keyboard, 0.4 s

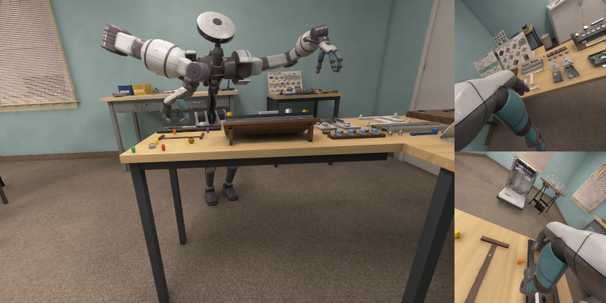R -249 160 953, -4 100 1, -96 -4 27, 29, tips 24 24 134, 25 92 135, 9 54 93. L 599 -50 1320, 0 100 0, -30 0 95, 119, tips 22 14 152, 30 -130 154, 6 -130 154. Base. Camera 969, -2 31 95, 100 5 0

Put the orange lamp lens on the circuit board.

R> a4 f7 s4 x5 thumb 0 6 0 index 1 -6 0
